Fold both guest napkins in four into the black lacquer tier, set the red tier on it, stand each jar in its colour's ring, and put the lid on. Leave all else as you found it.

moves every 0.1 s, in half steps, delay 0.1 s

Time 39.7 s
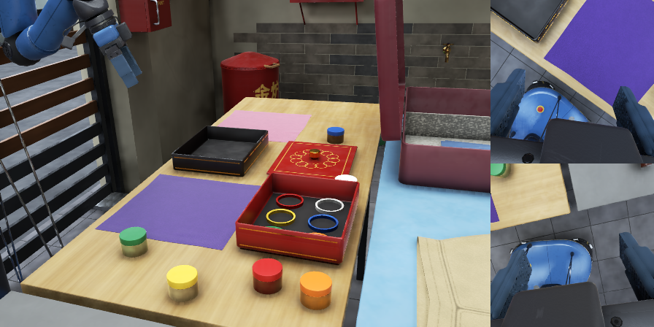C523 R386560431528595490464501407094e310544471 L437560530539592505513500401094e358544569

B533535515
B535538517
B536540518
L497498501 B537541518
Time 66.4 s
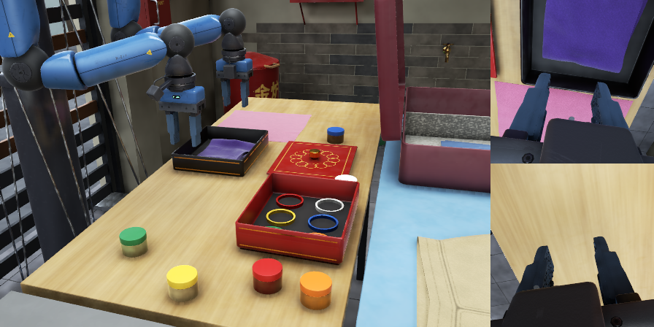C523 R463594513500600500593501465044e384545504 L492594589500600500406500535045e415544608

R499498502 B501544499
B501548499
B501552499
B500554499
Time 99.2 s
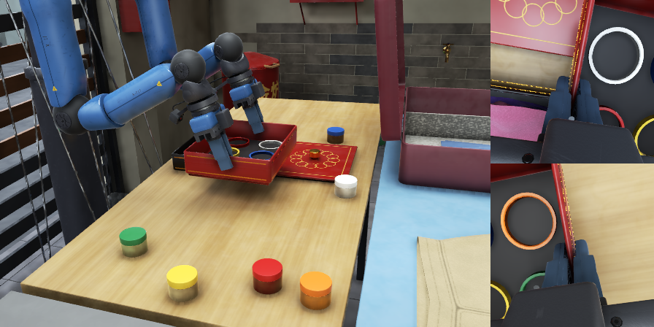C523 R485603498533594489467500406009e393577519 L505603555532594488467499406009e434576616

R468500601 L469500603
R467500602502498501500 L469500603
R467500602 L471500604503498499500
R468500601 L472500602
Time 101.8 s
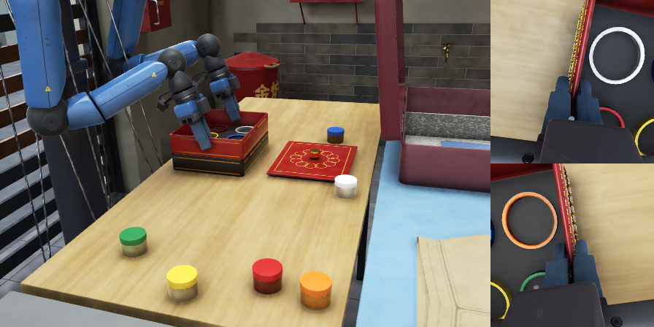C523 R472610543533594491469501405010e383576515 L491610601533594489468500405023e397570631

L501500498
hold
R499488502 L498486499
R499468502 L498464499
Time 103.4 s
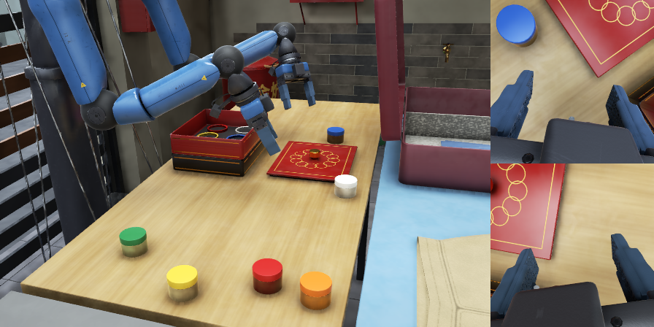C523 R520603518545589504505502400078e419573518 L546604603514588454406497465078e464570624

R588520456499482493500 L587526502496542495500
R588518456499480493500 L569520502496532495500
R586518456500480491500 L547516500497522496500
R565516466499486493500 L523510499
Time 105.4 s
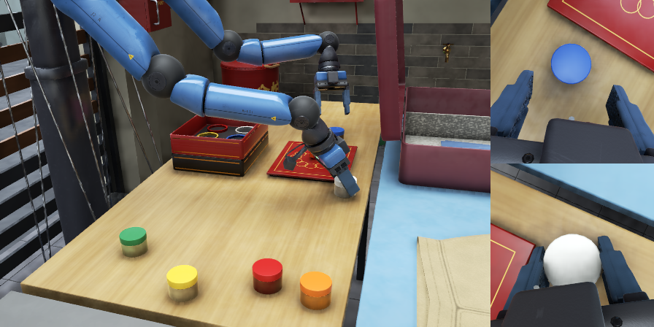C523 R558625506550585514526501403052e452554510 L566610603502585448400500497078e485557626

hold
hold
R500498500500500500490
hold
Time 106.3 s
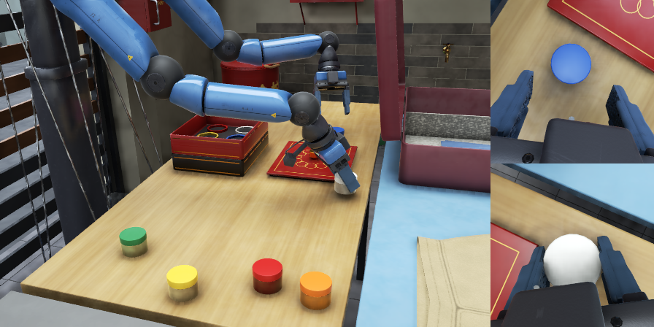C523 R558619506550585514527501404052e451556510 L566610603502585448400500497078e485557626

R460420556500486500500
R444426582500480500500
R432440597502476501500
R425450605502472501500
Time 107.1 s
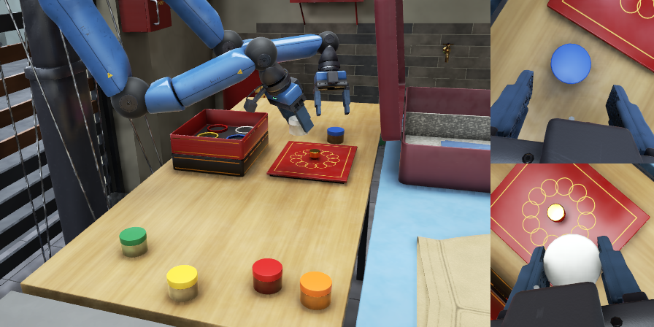C523 R529595546542585531558500419052e428570522 L566610604502585448400500497078e485557626

R419490613502470501500
R419496613502470501500
R419502613502470501500
R421506610500470500500
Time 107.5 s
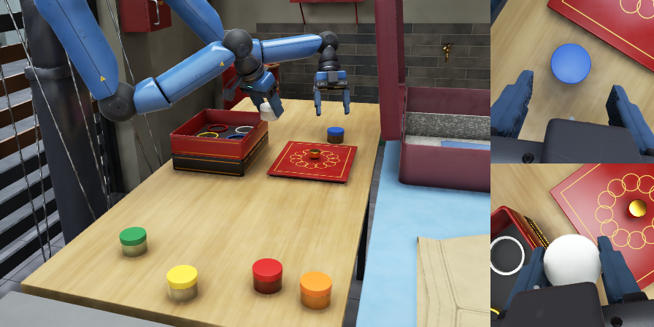C523 R511594571535585539575500434052e419573527 L566610604502585448400500497078e485557626

R428508600500472500500
R444508577502478501500
R463506553502486501500
R482502527
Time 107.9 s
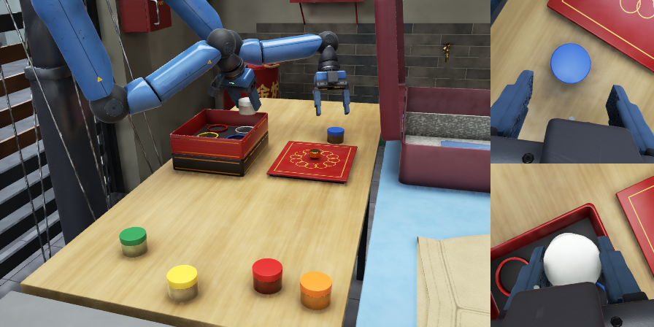C523 R499595588528585544584500446052e415574530 L566610604502585448400500497078e485557626

hold
hold
hold
R501526498
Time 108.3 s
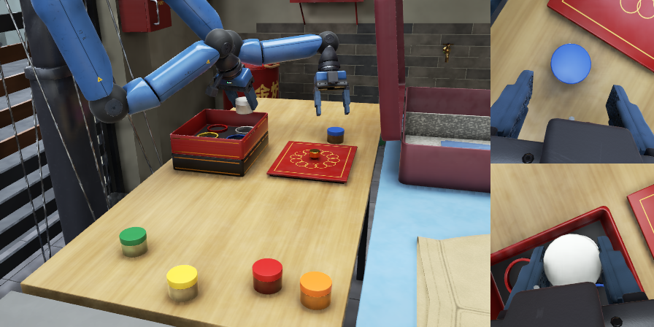C523 R498596589527585545585501447052e414574530 L566610603502585448400500497078e485557626

R501552498
R499558497
R499548497500500500500
R500536500
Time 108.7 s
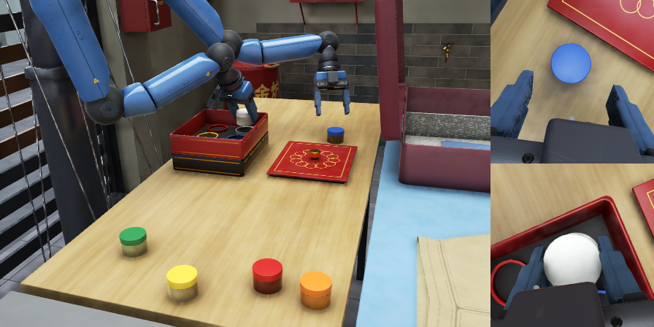C523 R498607588527585545585501447052e412574528 L566610604502585448400500497078e485557626

R500526500500500500510
R500516500500500500508
R498510499
hold
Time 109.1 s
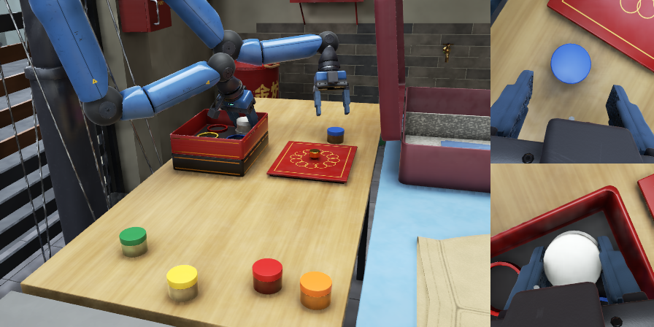C523 R498611588527585545585501447062e411575528 L566610604502585448400500497078e485557626

hold
hold
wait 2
R500476500
R500446500
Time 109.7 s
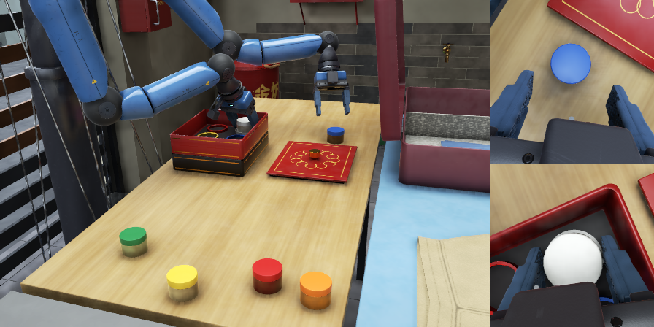C523 R498611588527585545585501447060e411575528 L566610604502585448400500497078e485557626

R500414496
R498396481499504502518
R495412441498518504500
R491446401498528508500
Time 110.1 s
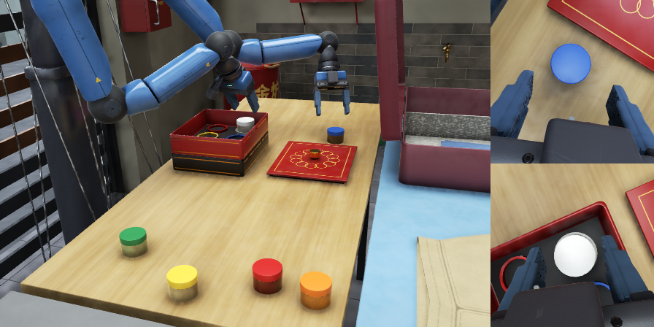C523 R498592585528585544583501444060e414574529 L566610604502585448400500497078e485557626

R489484377497534510500
R487512367497538510500
R482524365495540509500
R477526366495540509500
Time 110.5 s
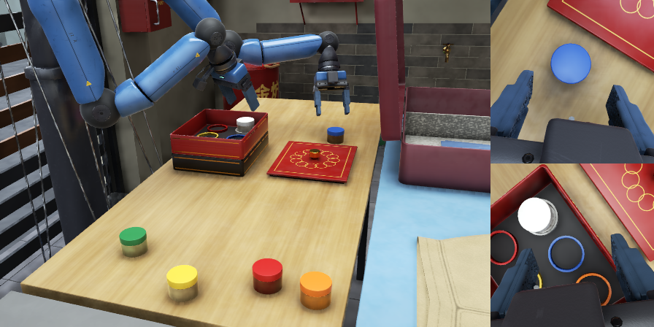C523 R496589558533588534565505424078e406576522 L566610603502585448400500497078e485557626

R469526369495538509500
R459526371495536509500
R448526374495536509500
R440524377497536510500
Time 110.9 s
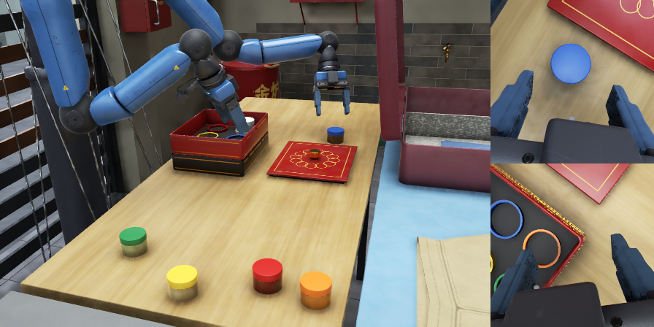C523 R488595529535591522541506409078e395577519 L566610604502585448400500497078e485557626

R434524380498536508500
R430522383496534507500
R425522384495534509500
R421522387495532509500
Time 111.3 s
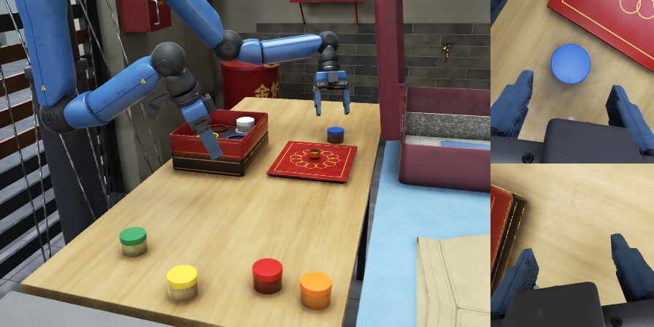C523 R474599503534593512516507401078e385576523 L566610603502585448400500497078e485557626

R419522391495532509500
R416522392495532509500
R414522392495532509500
R413520394496530507500
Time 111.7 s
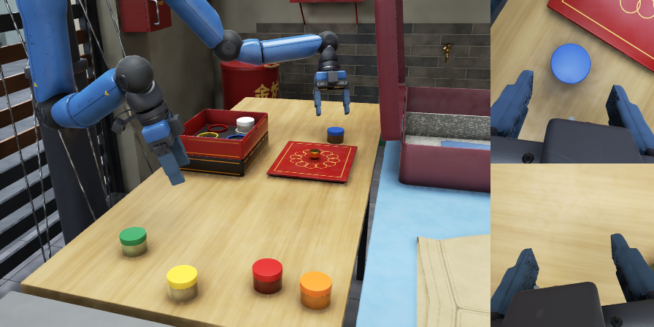C523 R457604479530595502492505400078e384576528 L566610604502585448400500497078e485557626

R416518400496528507500
R422518408496526507500
R438514428496522507500
R459510454497514505500
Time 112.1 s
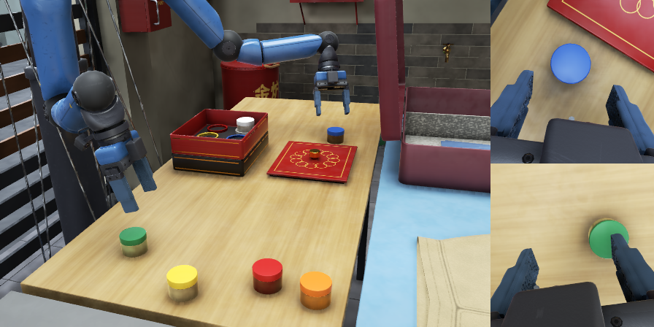C523 R440607458526596495471502404078e389576527 L566610604502585448400500497078e485557626

R478506477498506504500
hold
hold
hold
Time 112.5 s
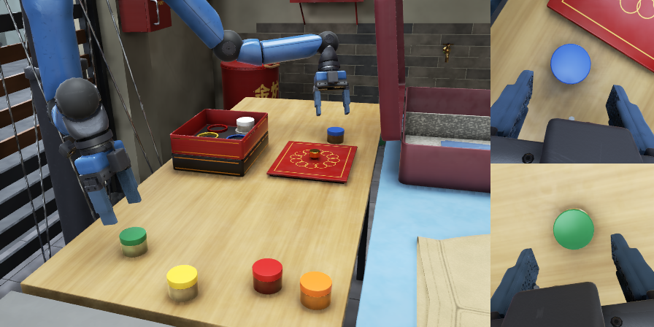C523 R436608453524597493467501405078e390576527 L566610604502585448400500497078e485557626

hold
R509534496
R518568491
R517572493
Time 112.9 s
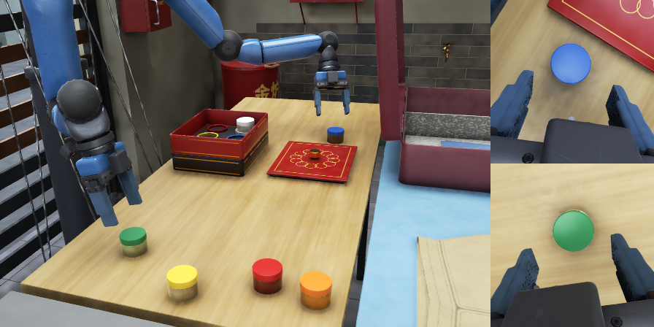C523 R437614453523597493467501405078e390576527 L566610604502585448400500497078e485557626

R514558494500502500466
R508538497
R504518500
R502506501
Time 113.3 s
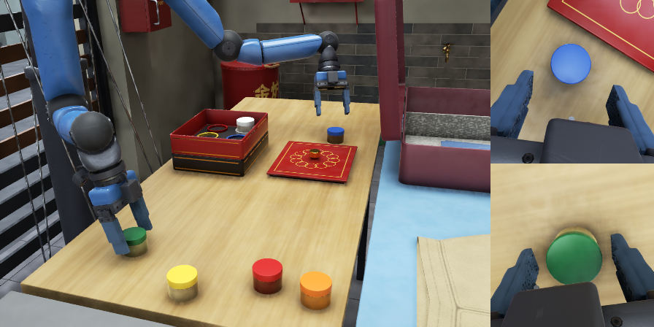C523 R440625452523597493467501406071e389576527 L566610603502585448400500497078e485557626

hold
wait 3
R498500499
hold
hold
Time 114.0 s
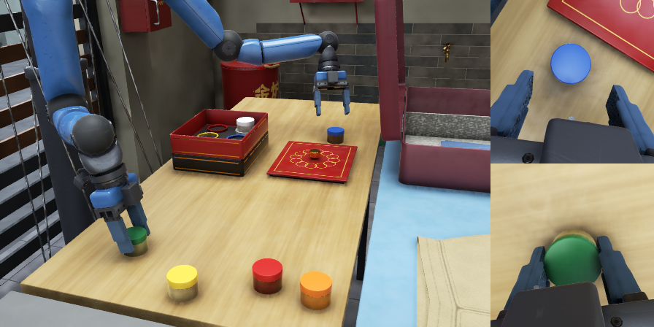C523 R440625452523597493467501406052e389576527 L566610604502585448400500497078e485557626

hold
R500476500
R501448503500498500500
R504418513500494500500
R507400531500488500500
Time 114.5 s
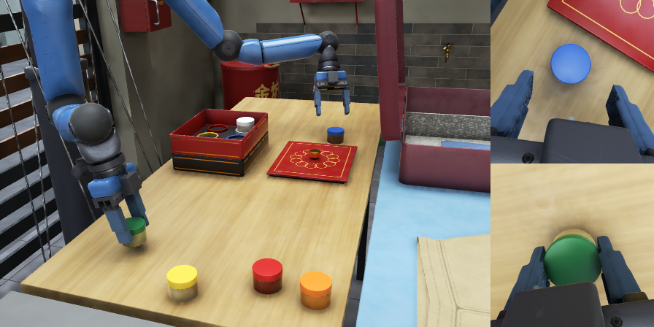C523 R440615453524597493468501405052e390576526 L566610603502585448400500497078e485557626

R516416569500476500500
R526444606500462500500
R531462624503454499500
R530470628503452499500
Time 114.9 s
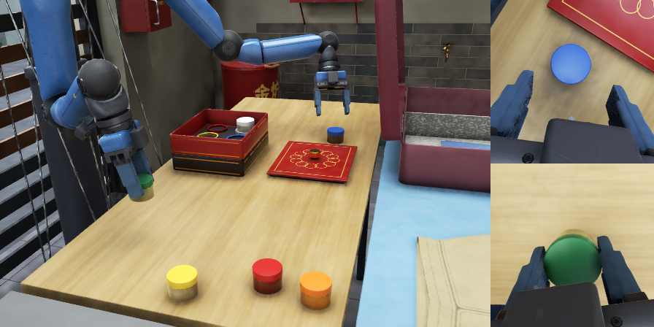C523 R445600473524597498493500400052e384576530 L566610604502585448400500497078e485557626

R530476630503452499500
R530482633503452499500
R530486633503452499500
R530490633503452499500
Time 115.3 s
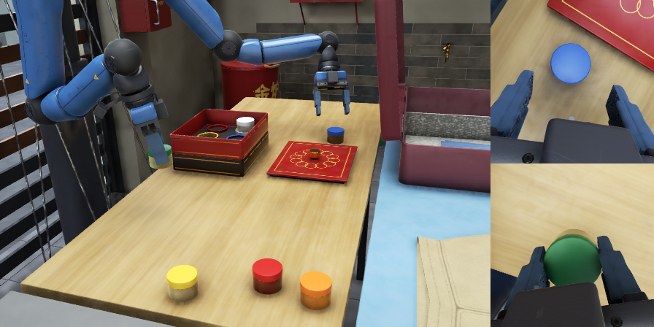C523 R451596502523597507529500404052e373574529 L566610604502585448400500497078e485557626

R529494632503452499500
R530496633503450499500
R530498633503450499500
R529500632503452499500
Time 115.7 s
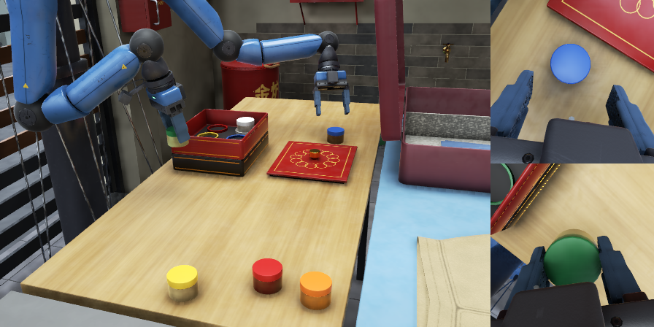C523 R458595531519597515561500421052e376575519 L566610603502585448400500497078e485557626

R527502626502454501500
R525504617502458501500
R519502589502468501500
R512502560503478499500
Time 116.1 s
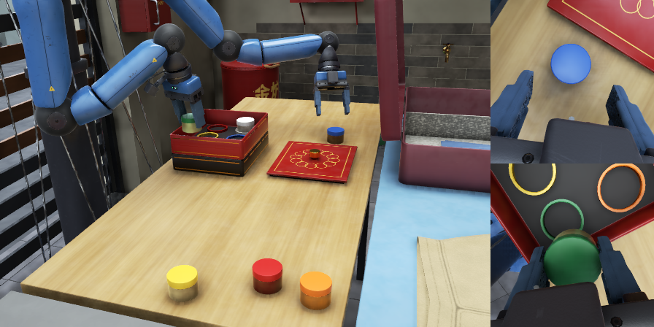C523 R463596555513597520582501443052e389577518 L566610604502585448400500497078e485557626

R505502530503488499500
hold
R500498500500500500500
hold
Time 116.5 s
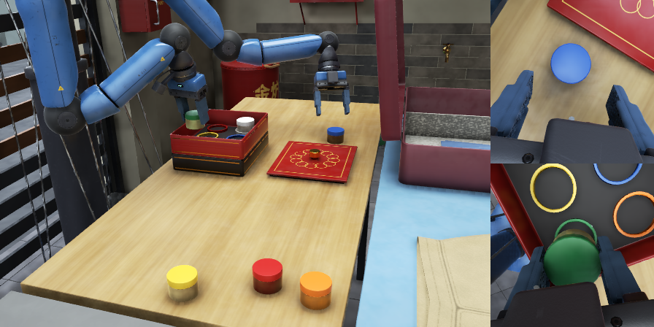C523 R463596558512597522585501447052e391577519 L566610603502585448400500497078e485557626

R499504502
R500526500
R501548498
R499554497
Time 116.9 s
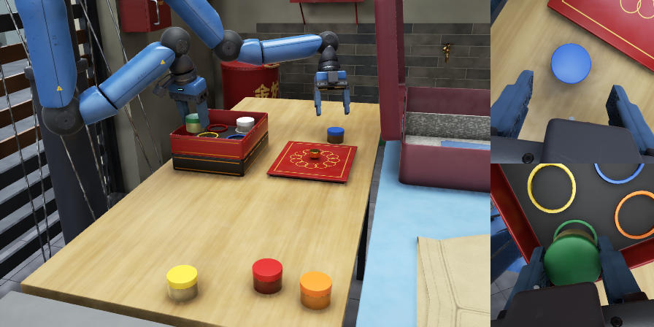C523 R463602559512597521585501447052e389577518 L566610604502585448400500497078e485557626

R498548499
R500536500
R500526500500500500510
R500516500500500500508
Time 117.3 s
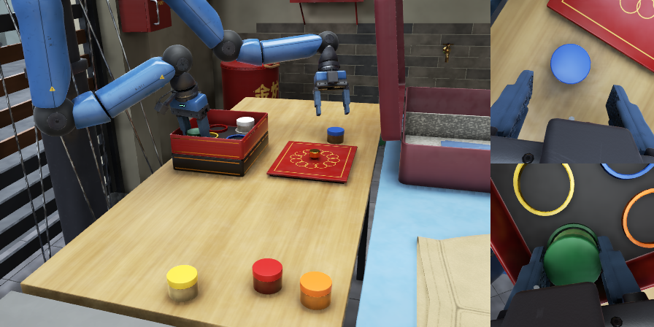C523 R463611558512597521585501447052e386576516 L566610603502585448400500497078e485557626

R500508500
R500504500
hold
L500500500
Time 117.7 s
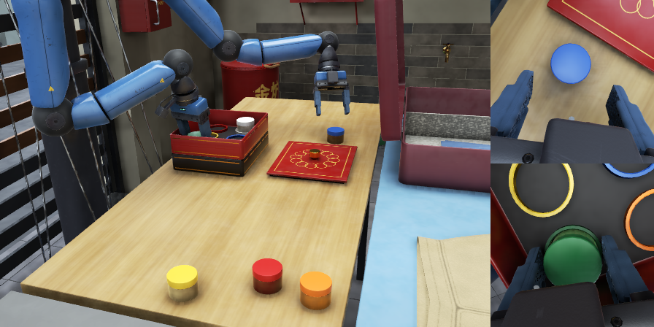C523 R463612558512597521585501447060e385576516 L566610604502585448400500497078e485557626

hold
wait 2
R498474499
R501446498500500500518
R511424483500502496500
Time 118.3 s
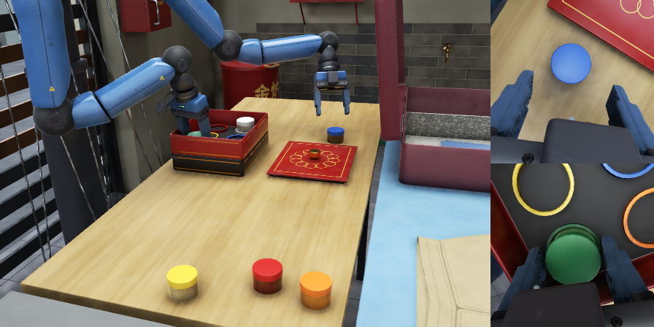C523 R463606558512597521585501447060e387576517 L566610604502585448400500497078e485557626

R524414463501504489500
R543432430504508484500
R560458401506510476500
R569468385504512471500
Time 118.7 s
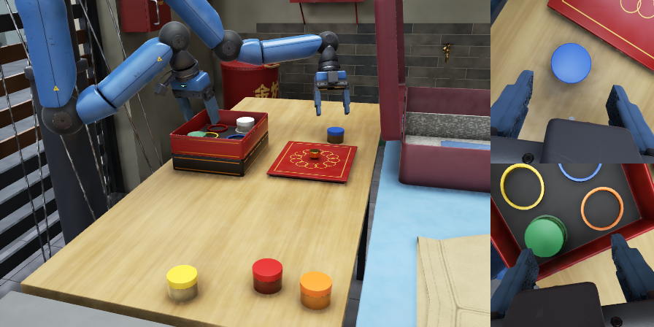C523 R473591544525594523581492442078e390577519 L566610604502585448400500497078e485557626

R569470380504514471500
R565474378503514472500
R558478375502514474500
R545488370502516479500
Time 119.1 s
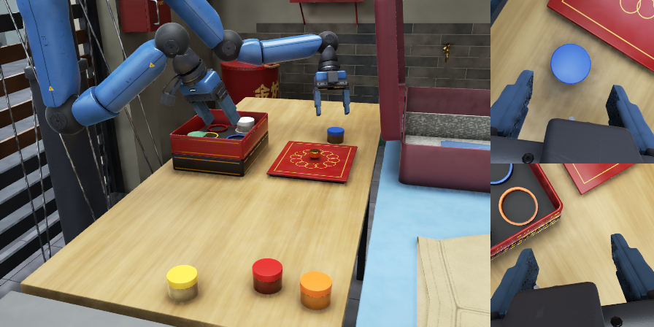C523 R487585517546586523572479434078e393577519 L566610604502585448400500497078e485557626

R531496365501518480500
R514508363501520485500
R499518362500520491500
R482528365498520495500
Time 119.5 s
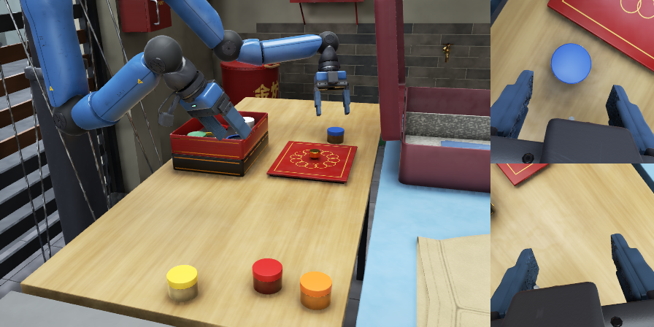C523 R491587488558580517560473425078e398577517 L566610604502585448400500497078e485557626

R471534368499522497500
R462538372504522502500
R456540376506520505500
R451542378507520508500
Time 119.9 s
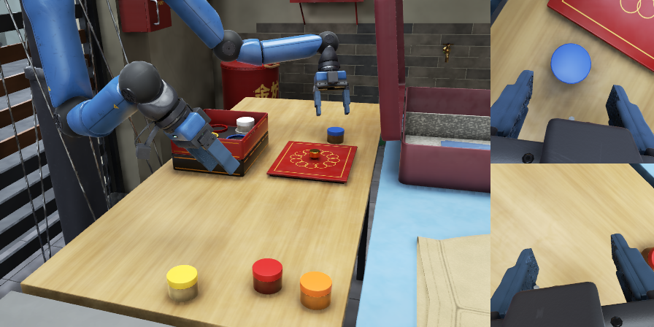C523 R483594459560579511548475416078e401576511 L566610604502585448400500497078e485557626

R448542379511522510500
R443542383515522510500
R439542387517520511500
R439542392516518513500
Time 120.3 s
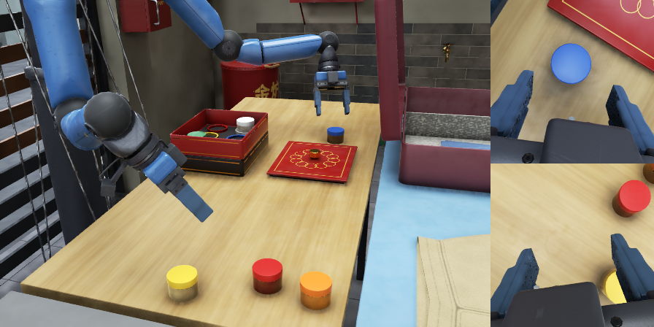C523 R471603433556582511536488408078e404573497 L566610604502585448400500497078e485557626

R442538403516518513500
R453530426515514510500
R468520452510510507500
R485508477504506505500
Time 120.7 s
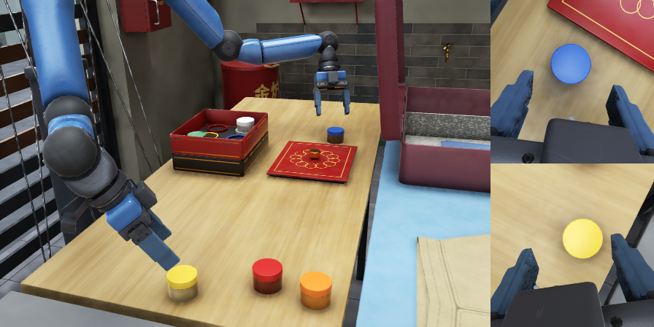C523 R462609418551585514528500404078e406569485 L566610603502585448400500497078e485557626

R495502493
hold
hold
R518530505
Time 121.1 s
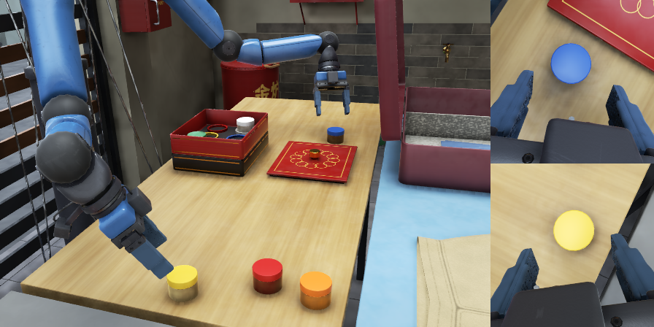C523 R461610416550585514526501403078e406568483 L566610604502585448400500497078e485557626

R532560508
R536564509
R530552507500500500466
R520532506
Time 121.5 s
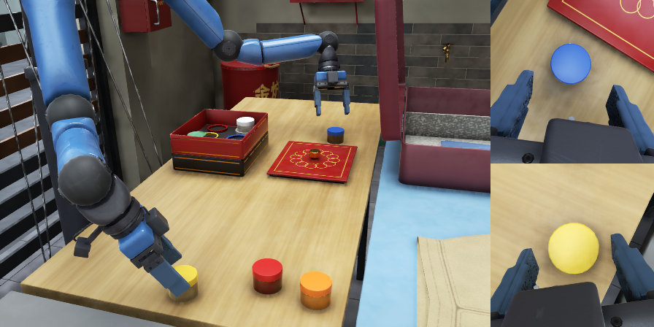C523 R467621417550585515526501403078e408568483 L566610603502585448400500497078e485557626

R510516503
hold
hold
hold
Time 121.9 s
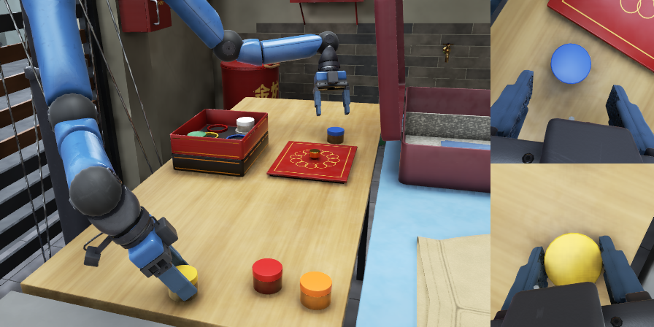C523 R469625418550585514526501403052e409567483 L566610604502585448400500497078e485557626

hold
hold
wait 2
R500474500
R500446504
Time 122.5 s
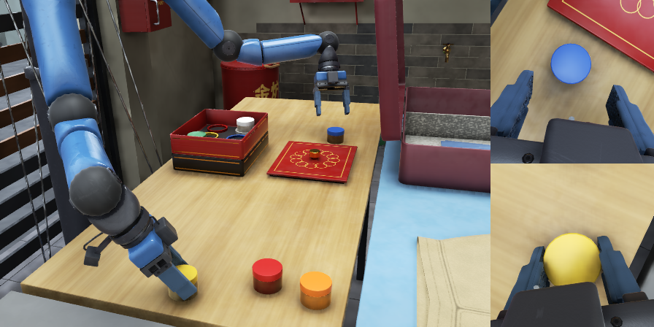C523 R469623418550585514526501403052e409568483 L566610603502585448400500497078e485557626

R501424525500496500500
R501414555500492500500
R502434591500488500500
R502462623501482498500
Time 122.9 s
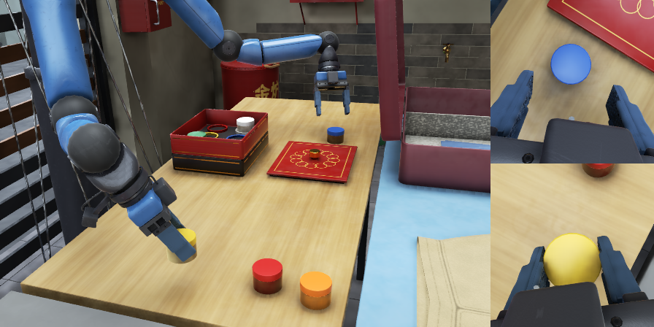C523 R469607429549586516531500405052e407571491 L566610603502585448400500497078e485557626

R502474636501480498500
R504476637502482501500
R504478637502482501500
R504480637503480499500
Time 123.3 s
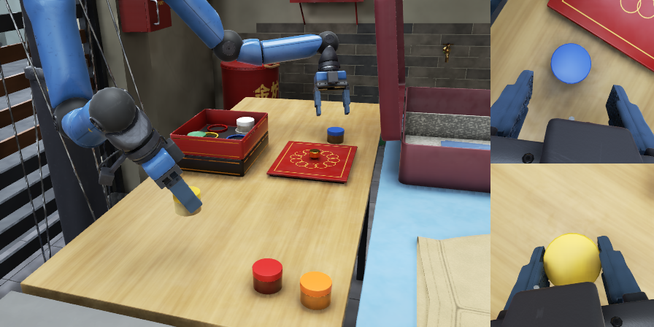C523 R470601459546586522543500410052e400576509 L566610604502585448400500497078e485557626

R502482636503480499500
R501484638501480498500
R503486639501480498500
R503488639503480499500
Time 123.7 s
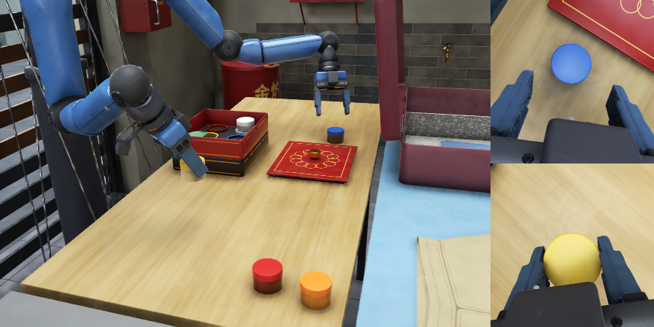C523 R470598489543586529556500417052e390577522 L566610604502585448400500497078e485557626

R501490638503480499500
R502492636503482499500
R504494637503482499500
R503496639501480498500
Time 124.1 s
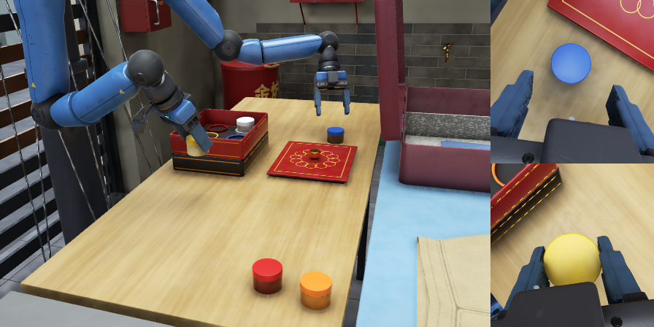C523 R470596519538586535567501426052e378575525 L566610604502585448400500497078e485557626

R501496638501480498500
R501496638502480501500
R501498638502480501500
R502500636503482499500
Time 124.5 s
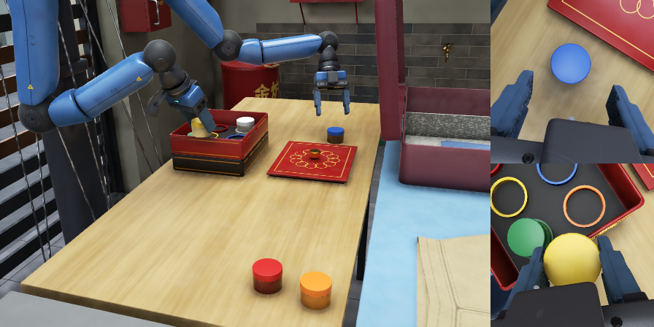C523 R470595549532586540577500436052e377575518 L566610604502585448400500497078e485557626

R503500630503482499500
R502500618502484501500
R502500591502488501500
R500500561503490499500
